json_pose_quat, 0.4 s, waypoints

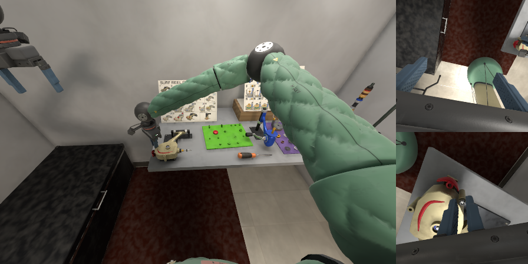R 655 196 885, 0 0 -100, 75 67 0, 14. L 603 498 1233, 0 0 -100, 0 -100 0, 110. Base. Head -4 41. Camera 128 -1 1425, 75 -5 -66, -7 -100 0
{"right": {"position": [0.655, 0.196, 0.885], "rotation": [0.001, 0.409, 0.913, 0.000], "gripper": 0.014}, "left": {"position": [0.603, 0.498, 1.233], "rotation": [0.000, -1.000, 0.000, 0.000], "gripper": 0.110}, "base": [0.000, 0.000, 0.000], "head": [-0.070, 0.724]}

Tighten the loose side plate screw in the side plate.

{"right": {"position": [0.655, 0.196, 0.886], "rotation": [0.001, -0.029, 1.000, 0.000]}}
